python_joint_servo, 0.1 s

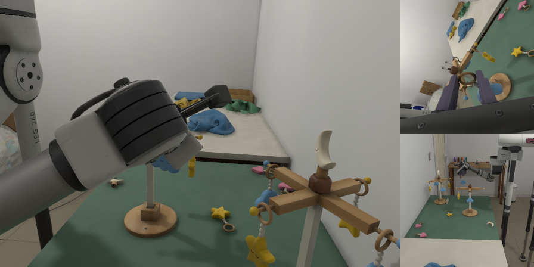R joints 84 59 -73 123 -45 84 -11, 563 24 313, -18 93 -32, 73 -9 -68, 31. Torso joints 673. Base. Camera 709 -412 456, -21 93 -30, 97 23 5
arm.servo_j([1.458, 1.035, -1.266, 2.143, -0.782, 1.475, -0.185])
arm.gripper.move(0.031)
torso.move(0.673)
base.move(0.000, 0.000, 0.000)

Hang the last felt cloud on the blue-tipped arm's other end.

arm.servo_j([1.518, 0.946, -1.291, 2.158, -0.758, 1.601, -0.342])
arm.gripper.move(0.001)
